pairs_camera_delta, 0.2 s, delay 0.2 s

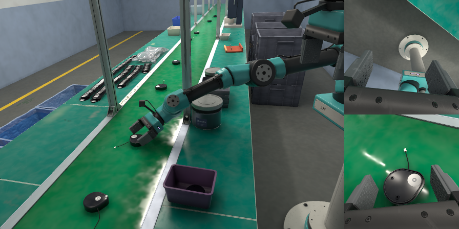R -143 86 1036, -78 61 -13, -45 -40 80, 94. L 304 -99 495, 5 88 47, -12 -46 88, 94. Camera 591, -5 -88 -47

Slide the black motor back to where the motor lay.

R: position x=+17 y=-41 z=-49 rotation rx=+0.8 ry=-2.7 rz=-3.1 | L: position x=+0 y=+0 z=+0
